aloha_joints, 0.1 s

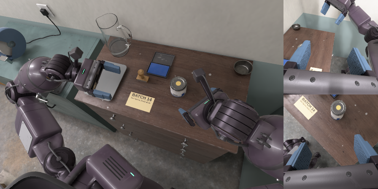R joints 109 85 -23 130 -72 88 24, 549 -170 1203, 41 44 -80, 81 -58 10, 94. L joints 99 87 -21 131 -49 40 -12, 520 95 1260, 10 -96 -25, -99 -9 -6, 82. Torso joints 99. Camera 334 -170 1713, 34 31 -89, 36 -92 -18
[1.728, 1.511, -0.369, 2.279, -0.848, 0.707, -0.203, 0.87, 1.895, 1.476, -0.402, 2.272, -1.255, 1.529, 0.417, 1.00, 0.099]

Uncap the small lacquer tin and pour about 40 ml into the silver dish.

[1.879, 1.418, -0.587, 2.221, -1.032, 0.730, -0.055, 0.87, 1.758, 1.443, -0.415, 2.279, -1.371, 1.370, 0.413, 1.00, 0.099]
